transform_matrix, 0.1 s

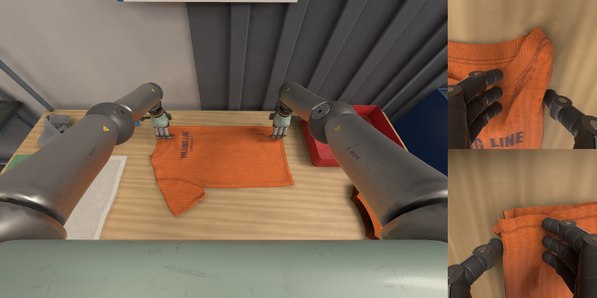R 714 -266 839, 10 1 -99, -99 0 -10, 47, tips 0 -33 145, 23 31 147, 0 32 147, -23 31 147. L 712 296 838, 10 0 -99, 99 0 10, 48, tips 0 33 145, 23 -31 147, 0 -32 147, -23 -32 147. Base. Head 0 57. Camera 128 0 1580, 54 0 -84, 0 -100 0
right matrix: 0.004 -0.995 0.104 0.714 -1.000 -0.003 0.010 -0.266 -0.010 -0.104 -0.994 0.839; gripper: 0.047; thumb: 0.000 -0.033 0.145; index: 0.023 0.031 0.147; middle: 0.000 0.032 0.147; ring: -0.023 0.031 0.147
left matrix: 0.000 0.995 0.101 0.712 1.000 0.000 -0.003 0.296 -0.003 0.101 -0.995 0.838; gripper: 0.048; thumb: 0.000 0.033 0.145; index: 0.023 -0.031 0.147; middle: 0.000 -0.032 0.147; ring: -0.023 -0.032 0.147
base: 0.000 0.000 0.000
head: 0.000 1.000

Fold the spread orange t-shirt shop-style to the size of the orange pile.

right matrix: 0.004 -0.994 0.105 0.715 -1.000 -0.003 0.011 -0.267 -0.011 -0.105 -0.994 0.848; thumb: 0.000 -0.034 0.145; index: 0.023 0.032 0.147; middle: 0.000 0.031 0.147; ring: -0.023 0.032 0.147
left matrix: 0.000 0.995 0.100 0.712 1.000 0.000 -0.004 0.296 -0.004 0.100 -0.995 0.846; gripper: 0.047; middle: 0.000 -0.033 0.146
